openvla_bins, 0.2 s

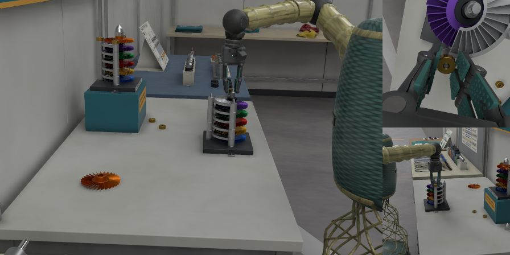R 145 -146 1752, -3 95 30, -100 -1 -6, 25. Base. Camera 579, 3 -95 -30

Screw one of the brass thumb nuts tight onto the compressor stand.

129 128 128 127 188 146 31 128 128 128
